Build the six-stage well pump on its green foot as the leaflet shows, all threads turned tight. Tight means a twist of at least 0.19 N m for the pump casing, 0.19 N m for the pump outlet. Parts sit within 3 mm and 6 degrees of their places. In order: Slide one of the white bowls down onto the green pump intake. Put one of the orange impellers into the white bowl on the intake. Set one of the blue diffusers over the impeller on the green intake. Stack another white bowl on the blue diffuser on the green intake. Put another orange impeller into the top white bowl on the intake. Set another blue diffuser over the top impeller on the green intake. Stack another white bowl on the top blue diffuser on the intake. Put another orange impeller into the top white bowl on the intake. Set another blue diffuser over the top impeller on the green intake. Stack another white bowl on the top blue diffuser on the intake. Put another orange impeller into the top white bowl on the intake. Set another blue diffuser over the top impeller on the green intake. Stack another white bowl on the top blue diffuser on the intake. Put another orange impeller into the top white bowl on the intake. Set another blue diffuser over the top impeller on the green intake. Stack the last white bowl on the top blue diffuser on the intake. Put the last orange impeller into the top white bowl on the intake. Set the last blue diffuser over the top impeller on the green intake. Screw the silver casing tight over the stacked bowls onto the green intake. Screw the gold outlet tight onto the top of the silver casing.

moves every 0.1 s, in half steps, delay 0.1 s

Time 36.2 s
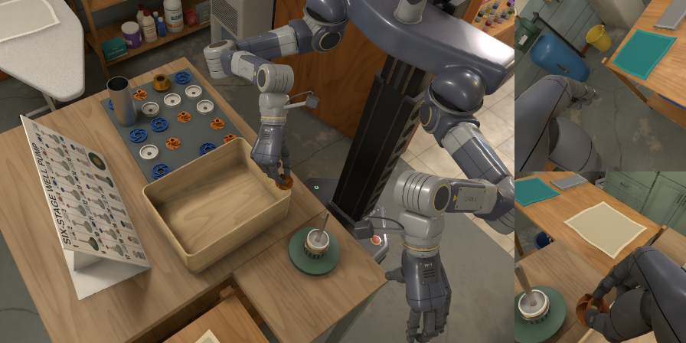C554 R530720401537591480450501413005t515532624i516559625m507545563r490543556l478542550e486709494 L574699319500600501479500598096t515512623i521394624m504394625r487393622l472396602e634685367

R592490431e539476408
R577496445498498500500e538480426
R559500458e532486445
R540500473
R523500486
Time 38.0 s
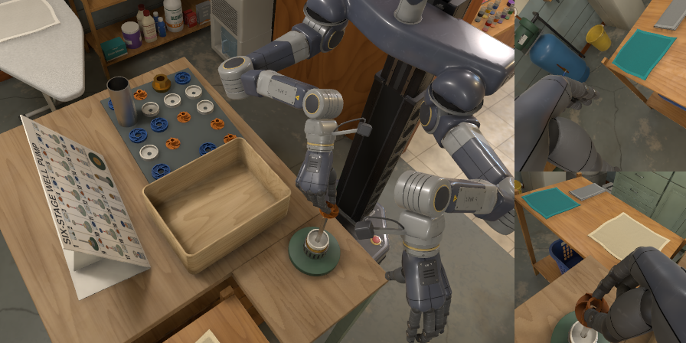C554 R550719385535591478448499415005t516532624i516559625m507545563r490543556l478542550e496703473 L574699319500600501479499598096t515512623i521394624m504394625r487393622l472396602e634685367

R499498504499520504500
R502498502499518504500
R502500502501512504500t501510497
R502506502502506502500
R499510504
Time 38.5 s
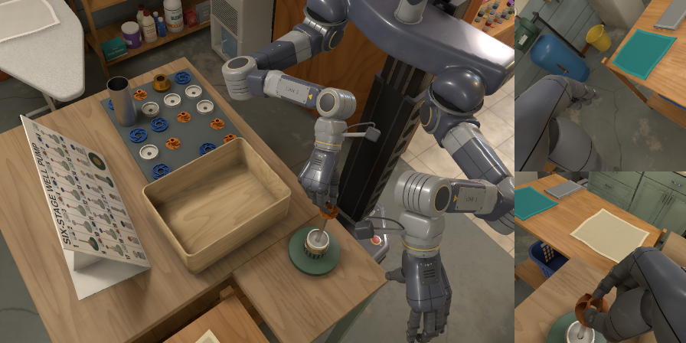C554 R550720384529592474437498423005t516532624i516559625m507545563r490543556l478542550e498701470 L574699319500600501479499598096t515512623i521394624m504394625r487393622l472396602e634685367

R499514504
R499518504e497504504
R499528504
R501540504
R501554504
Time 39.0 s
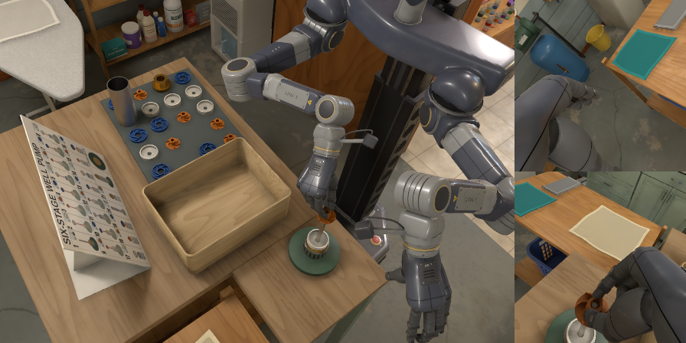C554 R550727385529592474437498423005t516532624i516559625m507545563r490543556l478542550e498704472 L574699319500600501479499598096t515512623i521394624m504394625r487393622l472396602e634685367

R501564504
R499570504e497538514
R499570504e497538516
R499568504e499536514
R501566504e502534511
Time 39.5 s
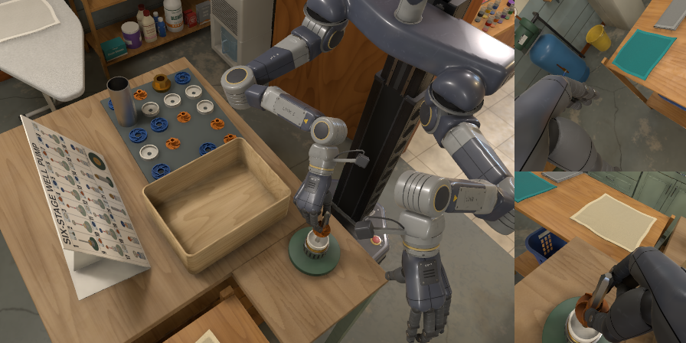C554 R550744385529592474437498423005t516533624i516560625m507545563r490543556l478542550e497713474 L574699319500600501479499598096t515512623i521394624m504394625r487393622l472396602e634685367

R501558504e502530511
R499546504e502524509
R499528504
R499514504
R499506504
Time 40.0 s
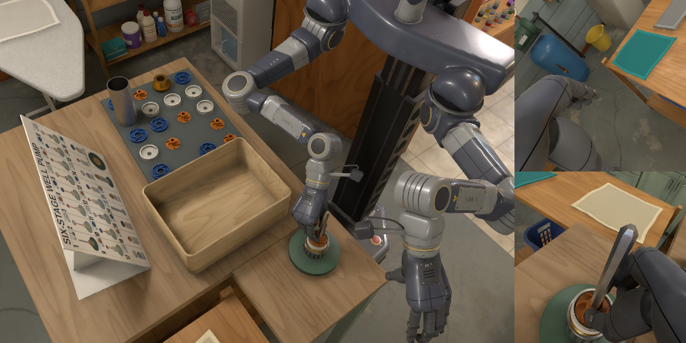C554 R550757385529592474437498423005t516533624i516560625m507545563r490543556l478542550e498720477 L574699319500600501479499598096t515512623i521394624m504394625r487393622l472396602e634685367

hold
hold
hold
Rt500504499i500495499
R499496504t499500500i500499500
R499492504t500498500i500501500
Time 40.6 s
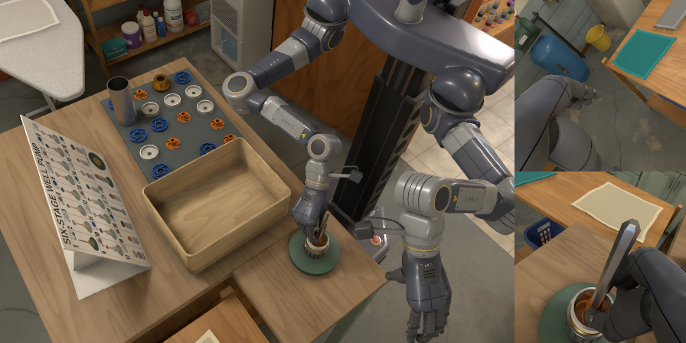C554 R550757385529592474437498423005t516532624i516560626m507545563r490543556l478542550e498720477 L574699319500600501479499598096t515512623i521394624m504394625r487393622l472396602e634685367

R497488506t500497500i500502500
R491482515t500496500i500503500
R481476525t500492500i500509500m500500502r500499502l500499501
R466470541t500485500i500516500m500497504r500497503l501498505e470490539
R451464558500498498500t500480500i499521499m500498508r500498506l500499504e458486561
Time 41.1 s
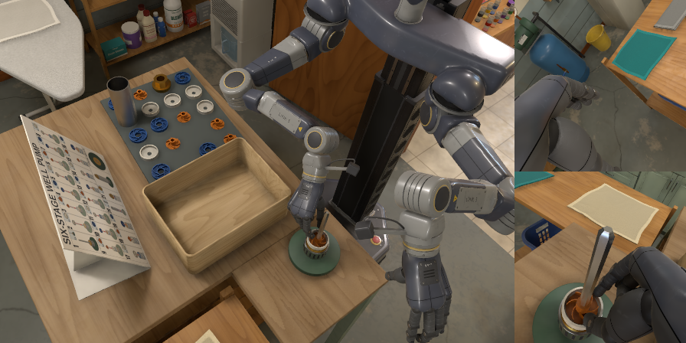C554 R546753388529592474437498423016t516525624i516567626m507545564r490542557l478541551e496719479 L574699319500600501479499598096t515512623i521394624m504394625r487393622l472396602e634685367

R438458574500496498500m500499507r500499504l501498504e452486585
R428452582500494500500i499508500m500501506l501499504e455486600
R423448586500494500500m500501504r500500502l501499504e462486609
R423450588500494498500r500500502e470488617
R421456589500492498500r500500502e483492623
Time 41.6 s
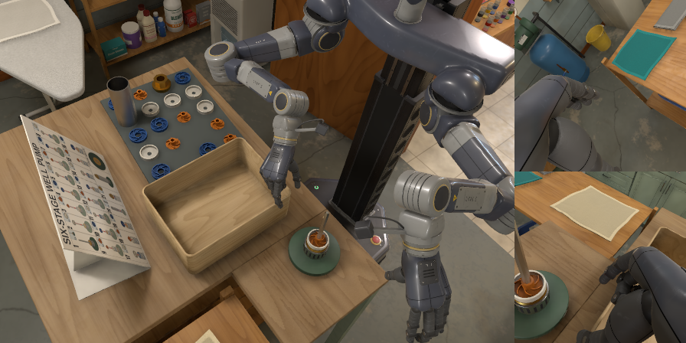C554 R526740411531592475440498420043t516507624i515586626m507543574r490540563l479539558e483715510 L574699319500600501479499598096t515512623i521394624m504394625r487393622l472396602e634685367

R416464590500492498500r500500502l500500501e497496626
R416474590500494498500r500500502e510506624
R416484592500494498500r500500502e523516618
R414494592500492498500e533520606
R414504592500492500500e541528595
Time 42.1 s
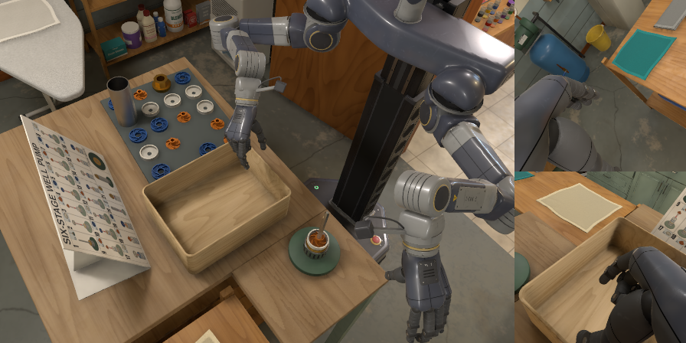C554 R502734436534591477446499416043t516507624i515586626m507544574r490540566l478539559e487717543 L574699319500600501479499598096t515512623i521394624m504394625r487393622l472396602e634685367

R414518592500494500500e548532582
R416530590500494500500e551536566
R419542587502492498500e547534551
R424552582502492500500e542532536
R432564573500494500500e538534525
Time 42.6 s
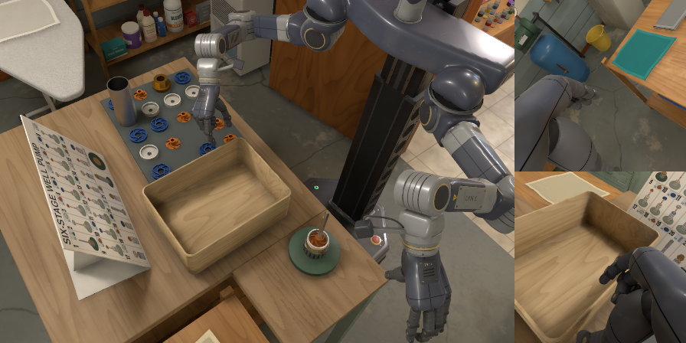C554 R479743460537591479451500413043t516507624i515586626m507544574r490540566l478539559e501727561 L573699319500600500479500598096t515512623i521394624m504394625r487393622l472396602e634685367

R442572562500496500500e534534516
R461572546502496500500e527530507
R479566527e520528500
R490548512e513520496
R497530506e507512497
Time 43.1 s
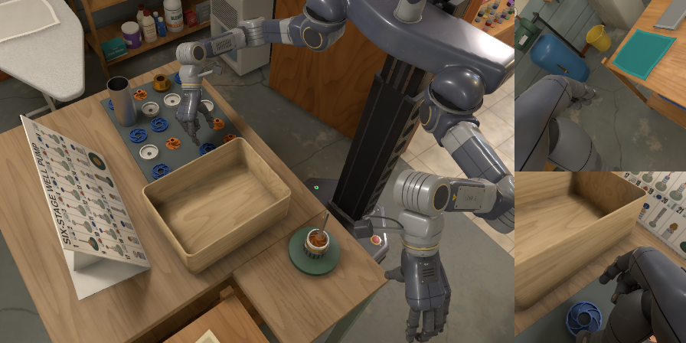C554 R469761471538590480453500412043t516507624i515586626m507544574r490540566l478539559e508735563 L573699319500600500479500598096t515512623i521394624m504394625r487393622l472396602e634685367

R500514502
hold
hold
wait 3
R504498499
hold
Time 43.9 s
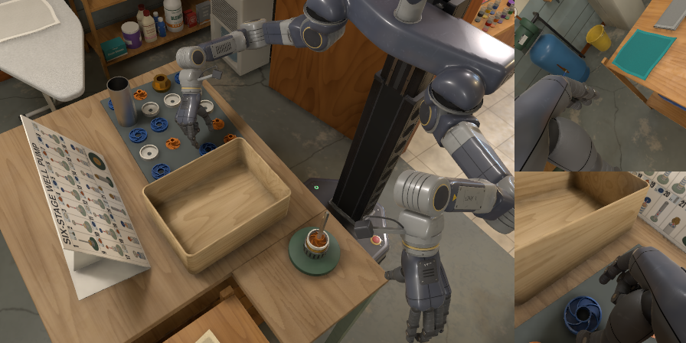C554 R469763471538591480453500412043t516507624i515586626m507544574r490540566l478539559e509736563 L573699319500600500479500598096t515512623i521394624m504394625r487393622l472396602e634685367

R502498500
hold
hold
R506508499
R511518498
R513528496
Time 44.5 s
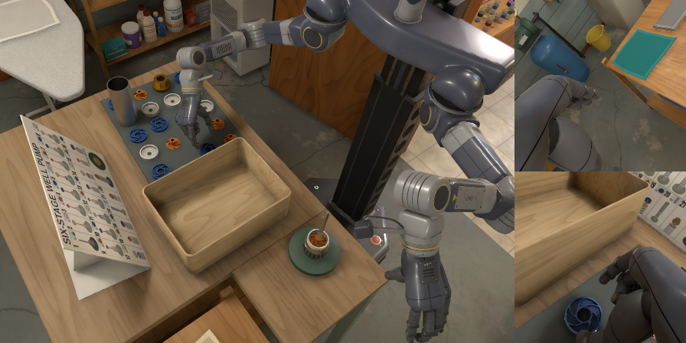C554 R470764470538590480453500412043t516507624i515586626m507544574r490540566l478539559e510737563 L573699319500600500479500598096t515512623i521394624m504394625r487393622l472396602e634685367

R511536498
R506538499
R504534501
R502526500
R502516500
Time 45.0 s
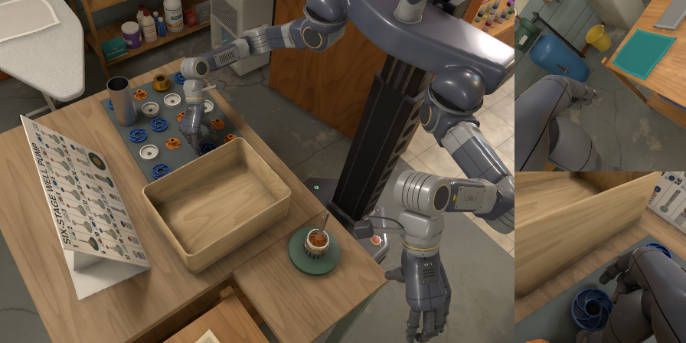C554 R472774470538590480453500412043t516507624i515586626m507544574r490540566l478539559e513742561 L573699319500600501479500598096t515512623i521394624m504394625r487393622l472396602e634685367

R502508500
hold
hold
hold
Rt499509501i500493500
R502500502t499512500i500489500
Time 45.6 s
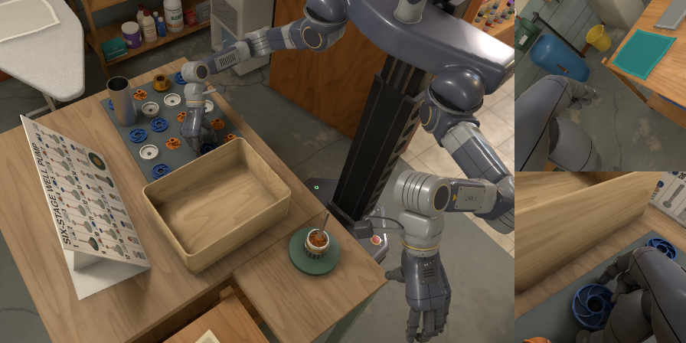C554 R472775470538591480453500412040t515509624i515584626m507544574r490540566l478539559e513743561 L573699319500600500479500598096t515512623i521394624m504394625r487393622l472396602e634685367

Rt500506500i500494500
R502498502
R502486500t500507499i501494499m500500497r500500497l501501498e493490505
R502468500t500510499i501491499e487482506
R504444499m500500497r500500497l501500497e481476505
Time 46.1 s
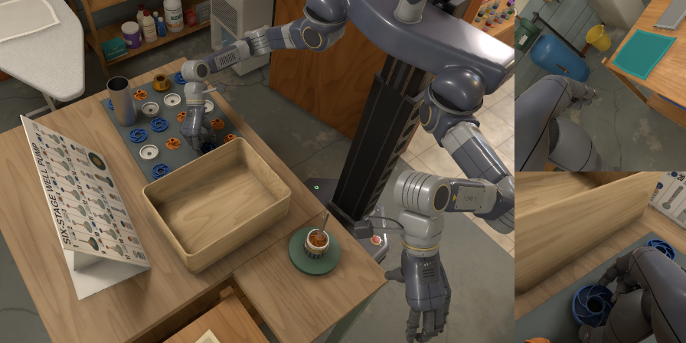C554 R472772470537591480453500412033t515514624i515580625m507544572r490540564l479540558e512741562 L573699319500600501479500598096t515512623i521394624m504394625r487393622l472396602e634685367

R507424493t501512499i501488499m500500497r500500497l500500498e475468505
R515402486m500500497l500500498e465456504
R525386476m500500497r500500497l500500498e458448498
R537386464m500500497r500500497l501501498e451444489
R548392452e447442478
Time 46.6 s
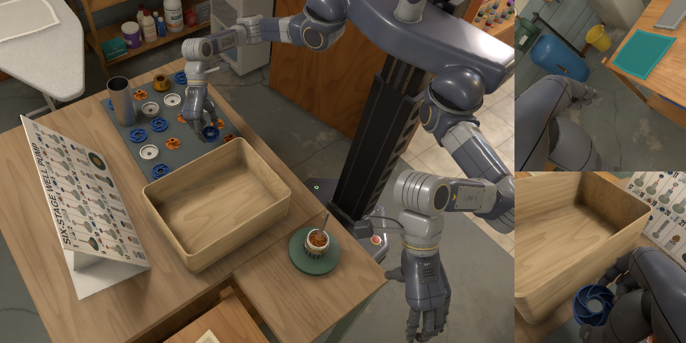C554 R477746464537591480453500412033t515514624i515580626m507544567r490540560l479540554e503729562 L573699319500600500479500598096t515512623i521394624m504394625r487393622l472396602e634685367

R558402439m500500497r500501497l500501498e447442468
R566414431e446442453
R573428424e447444444
R578438419t502513499m500501498r499501499l500501498e449444434
R583448416e453444422
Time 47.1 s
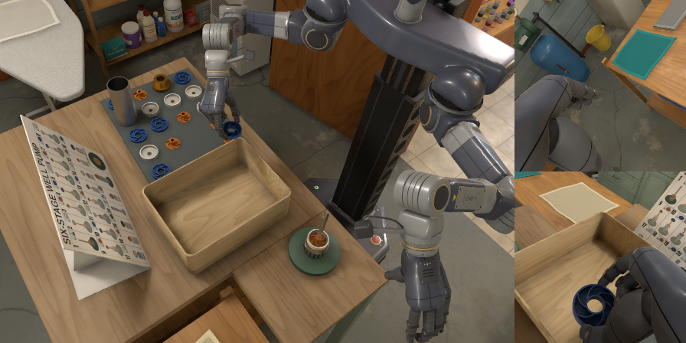C554 R495723444537591481453500412033t515514624i515580626m507544564r490541557l478541552e488712549 L573699319500600500479500598096t515512623i521394624m504394625r487393622l472396602e634685367

R585458412e459442411
R586466410t501512498r500502499e467444400
R586472410e478448388
R586480408e487456382
R588486408e499460382
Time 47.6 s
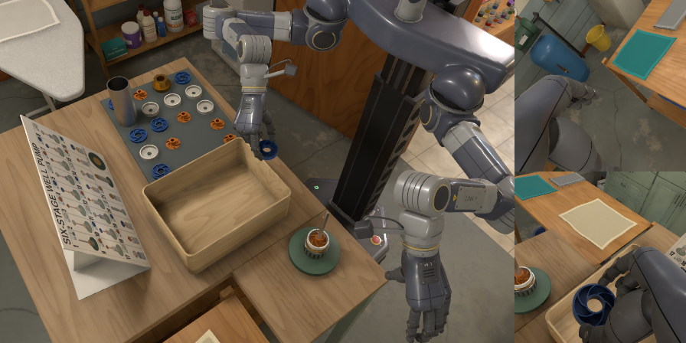C554 R518715419537591481453500412033t516514624i515580626m507545563r490543556l478542551e480697520 L574699319500600500479500598096t515512623i521394624m504394625r487393622l472396602e634685367

R588494408e512464382
R588502408e524472380
R585512412e530484390
R578522419e539492397
R565526433e538500417
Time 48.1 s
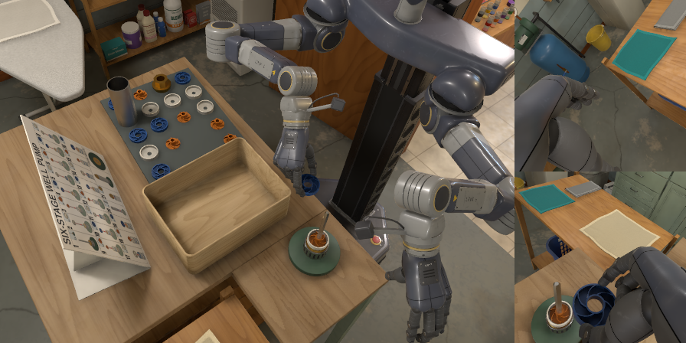C554 R542716394538591481453501412033t516514624i515580626m507545563r490543556l478542551e487689488 L574699319500600501479500598096t515512623i521394624m504394625r487393622l472396602e634685367

R550526450
R530520469
R517512483
R509506496
hold
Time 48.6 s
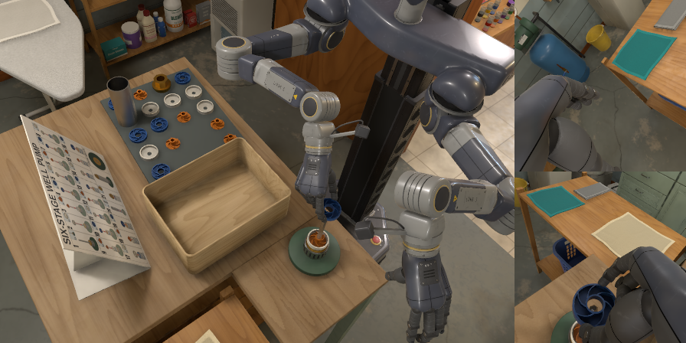C554 R550721385538591480453500412033t516514624i515580626m507545563r490543556l478542551e493691478 L574699319500600501479499598096t515512623i521394624m504394625r487393622l472396602e634685367

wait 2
R500498502
hold
R499500504t500512499i501487498
R497500504
R497504504
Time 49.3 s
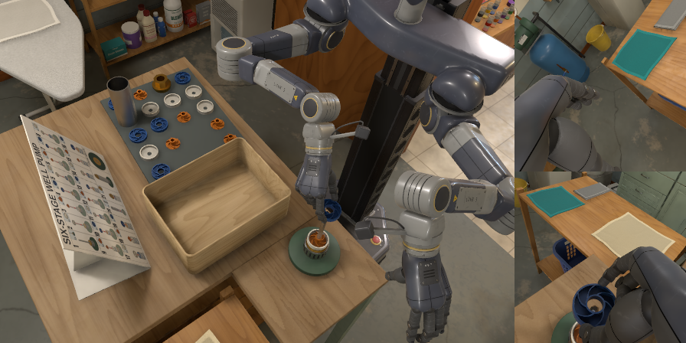C554 R550722384538591480453500412033t515514624i515579625m507545563r490543556l478542551e493691478 L574699319500600501479499598096t515512623i521394624m504394625r487393622l472396602e634685367

R497508504
R499514504
R500520502
R500530502e498514502
R501544504e497516504
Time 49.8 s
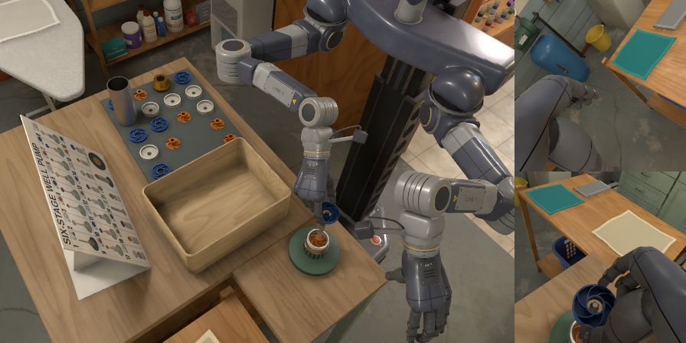C554 R550727384538591480453500412033t515514624i515579625m507545563r490543556l478542551e493694478 L574699319500600501479499598096t515512623i521394624m504394625r487393622l472396602e634685367

R501558504
R500570502
R500574502
R499574504e502538502
R501564504e501532504
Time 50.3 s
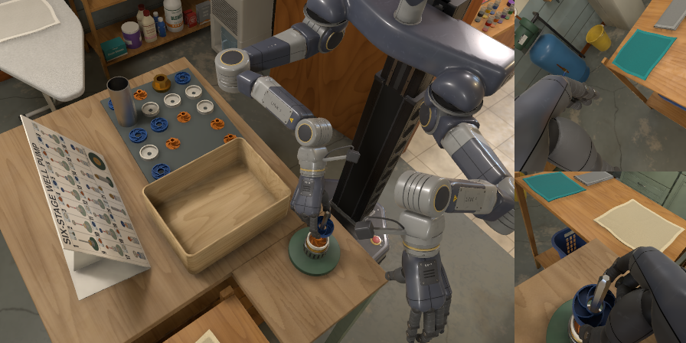C554 R550744384538591480453500412033t515514624i515579625m507545563r490543556l478542551e492702479 L574699319500600501479499598096t515512623i521394624m504394625r487393622l472396602e634685367

R501552504e501528504
R501538504
R500524502
R500516502
R500512502
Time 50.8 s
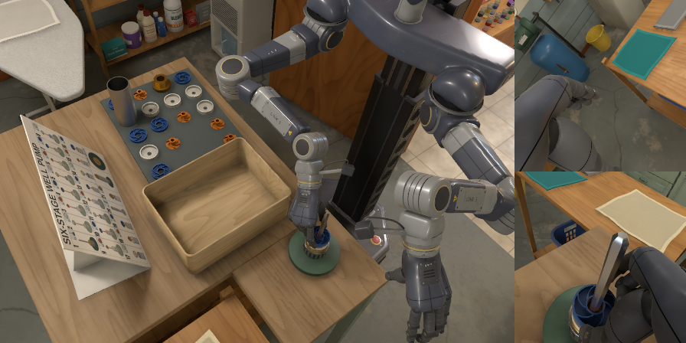C554 R550755384538591480453500412033t515514624i515579625m507545563r490543556l478542551e493708480 L574699319500600501479499598096t515512623i521394624m504394625r487393622l472396602e634685367

R500508502
hold
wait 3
R499498504
R499498506
hold
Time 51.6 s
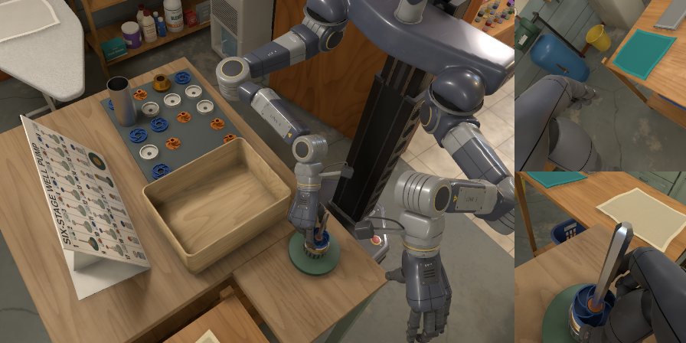C554 R550757384538591480453500412033t515514624i515579625m507545563r490543556l478542551e493710480 L574699319500600501479499598096t515512623i521394624m504394625r487393622l472396602e634685367

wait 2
Rt500507500i500494500
R500496502t501500500i500499500
R499492504t500499500i500501500
R497488506t500497500i500502500
R490482510t500496500i500504500
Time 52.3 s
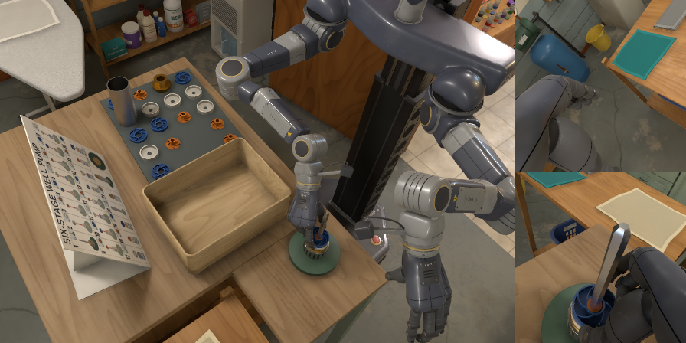C554 R549757385538591480453500412036t515512625i515580625m507545563r490543556l478542551e493710480 L574699319500600501479499598096t515512623i521394624m504394625r487393622l472396602e634685367

R478476518t500495500i500505500m500499503r500499502l500499501
R457470533t500497500m500499506r500496504l501498505e474482542
R441464546500502500500r500499505l500499504e467474559
R424456557500506500500m500500506r500499503l501498504e464472577
R415448566500506500500m499500506r500501504l500499504e465476593
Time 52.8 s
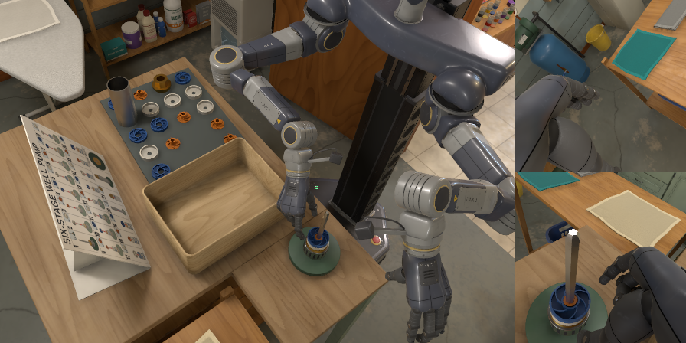C554 R538749392537591479452500412043t515507625i515586625m507544568r490541560l478540555e485704494 L574699319500600501479499598096t515512623i521394624m504394625r487393622l472396602e634685367

R408444569500506500500l501499504e472472597
R406446568500508500500r500501503e480478598
R405450566500510500500m500500501r500500502e489482594
R402456567500510500500l500500501e495484595
R400466569500508500500r500499501e503496592
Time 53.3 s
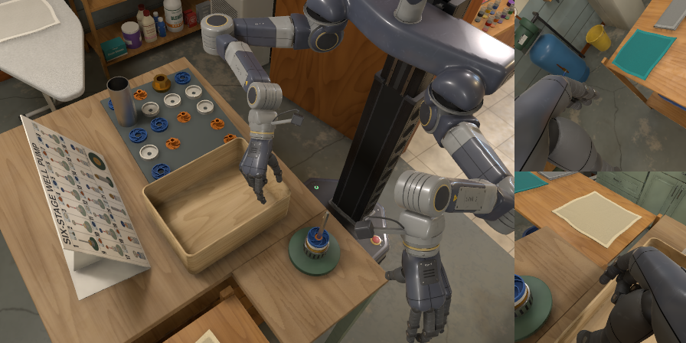C554 R515735408535591476446499416043t515507625i515586625m506544574r490542564l479539559e480699516 L574699319500600501479499598096t515512623i521394624m504394625r487393622l472396602e634685367

R398476571500508500500r500499501e509508583
R396488570500510498500e513514582
R396502570500510498500e517524572
R396512568500510500500e519522562
R398526569502510500500
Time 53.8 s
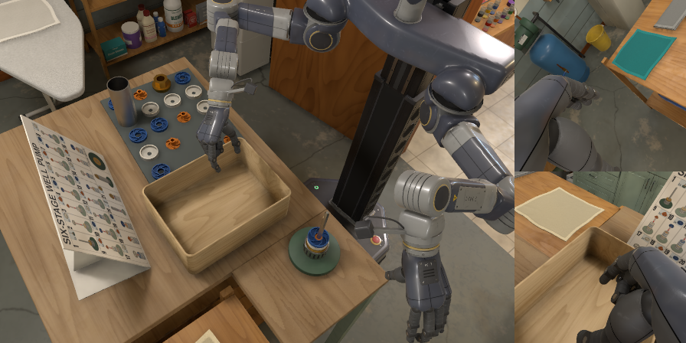C554 R483731429534590473438500422043t515507625i515586625m506543574r490540566l479539560e484702543 L573699319500600501479500598096t515512623i521394624m504394625r487393622l472396602e634685367

R400534569500510500500
R402542567500510502500e521536539
R405550566502510502500e518532526
R405554562500510500500e515532517
R408558560500510500500e513534508
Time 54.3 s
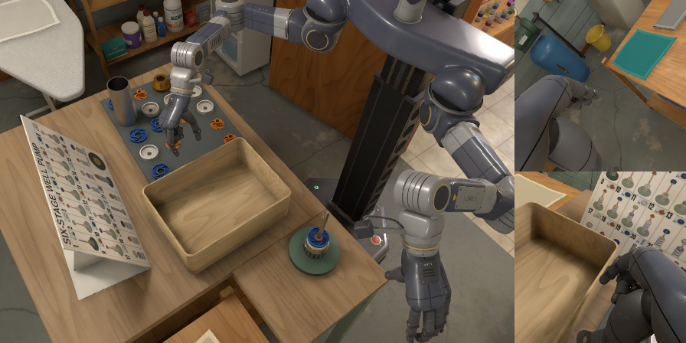C554 R455742447531590470430500428043t515507625i515586625m506543574r490540566l479539560e490712553 L573699319500600500479500598096t515512623i521394624m504394625r487393622l472396602e634685367

R410560561500508502500e508534499
R414560559500506502500e505530493
R418556556500506500500
R432546547502504500500
R449536535502502502500
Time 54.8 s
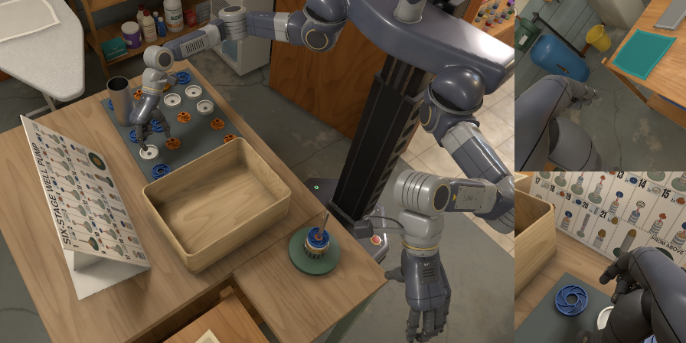C554 R431759463530590468426500433043t515507625i515586625m506543574r490540566l479539560e491720551 L573699319500600500479500598096t515512623i521394624m504394625r487393622l472396602e634685367

R465522524
R481512513
R493504507
hold
hold
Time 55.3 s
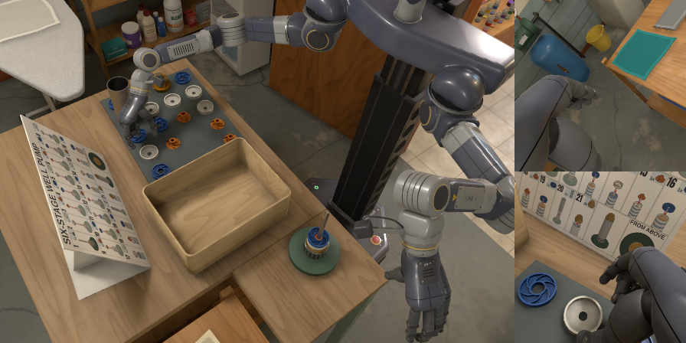C554 R424763467528590468425500433043t515507625i515586625m506543574r490540566l479539560e491721548 L573699319500600500479500598096t515512623i521394624m504394625r487393622l472396602e634685367

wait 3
R504498499
hold
R502498500
hold
hold
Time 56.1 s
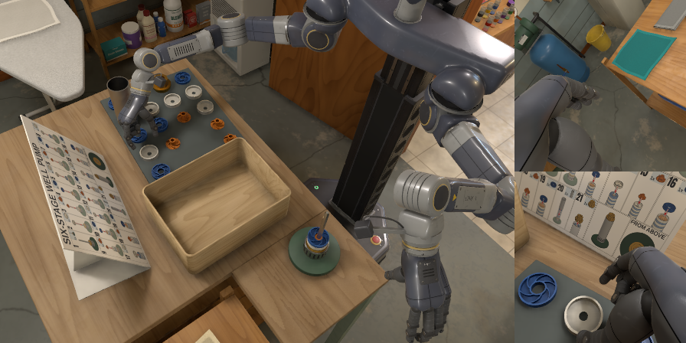C554 R424763467528590468425500433043t515507625i515586625m506543574r490540566l479539560e491721548 L573699319500600500479500598096t515512623i521394624m504394625r487393622l472396602e634685367

R507506497
R511516494500502500500
R511526494
R509532496e503512496
R506536499e501512494
R504532501
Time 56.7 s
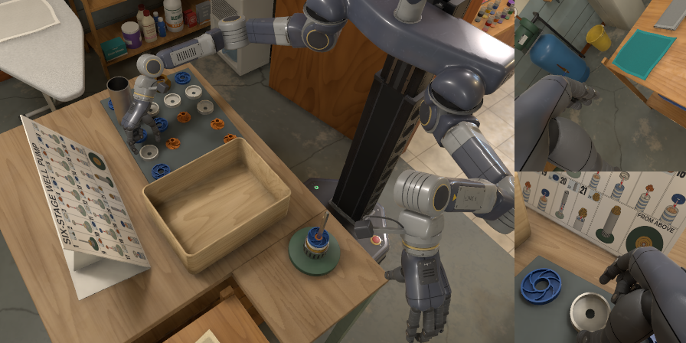C554 R426770466528590468425500434043t515507625i515586625m506543574r490540566l479539560e492725548 L573699319500600500479500598096t515512623i521394624m504394625r487393622l472396602e634685367

R504524501
R504516501
R502506500
hold
hold
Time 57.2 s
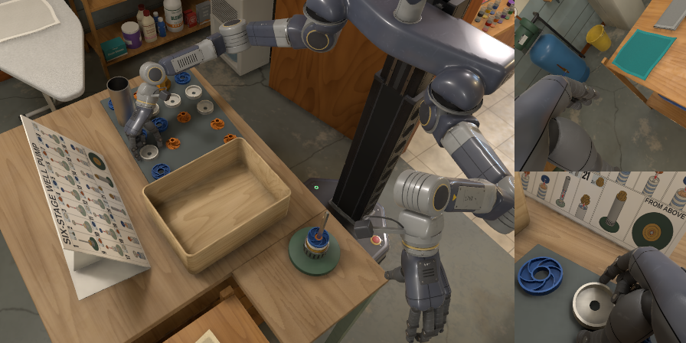C554 R426775466528590468425500434043t515507625i515586625m506543574r490540566l479539560e493727547 L573699319500600500479500598096t515512623i521394624m504394625r487393622l472396602e634685367

R502500500t500503500i500496500
Rt500511500i500489500
hold
Rt500503500i500499500
R504486499i501496500
R511472494t500506499i501491499m500500497r500500498l500501498
